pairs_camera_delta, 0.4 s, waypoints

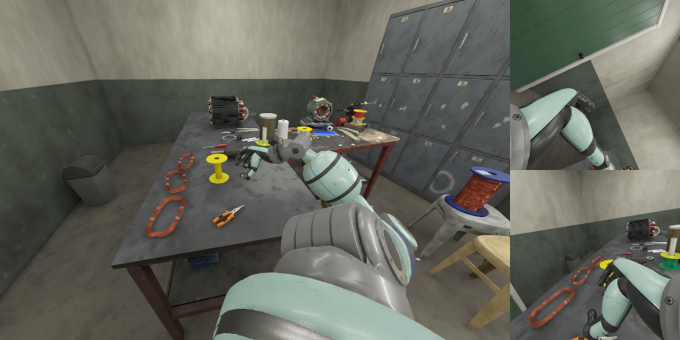R -58 4 577, -68 70 21, -37 -58 72, 31, tips 16 15 108, 16 78 108, 6 44 74, -10 40 66. L -411 154 138, 7 -65 76, 99 -3 -13, 96, tips 15 12 123, 21 -106 124, 4 -106 125, -13 -107 122. Camera 501, 1 -86 -51

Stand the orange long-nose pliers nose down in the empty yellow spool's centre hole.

R: position x=-9 y=+34 z=+12 rotation rx=+10.3 ry=+9.5 rz=-21.0 grip=+1 thumb thumb_x=+0 thumb_y=+0 thumb_z=+0 index index_x=+0 index_y=+0 index_z=+0 middle middle_x=+0 middle_y=+0 middle_z=+0 ring ring_x=+0 ring_y=+0 ring_z=+0 | L: position x=+0 y=+0 z=+0
